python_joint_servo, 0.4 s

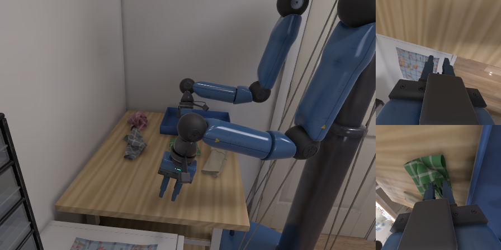R joints 6 3 92 24 -97 -2, 454 -163 42, 0 41 -91, -1 -91 -41, 22. L joints 9 3 103 2 -92 -103, 502 273 87, 24 0 -97, -97 9 -24, 26. Torso joints 798. Base. Camera 480 828 583, -3 -90 -44, -100 0 6
right.servo_j([0.101, 0.054, 1.614, 0.421, -1.701, -0.043])
right.gripper.move(0.022)
left.servo_j([0.152, 0.057, 1.793, 0.033, -1.610, -1.804])
left.gripper.move(0.026)
torso.move(0.798)
base.move(0.000, 0.000, 0.000)

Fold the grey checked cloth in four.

right.servo_j([0.058, 0.055, 1.731, 0.334, -1.791, 0.025])
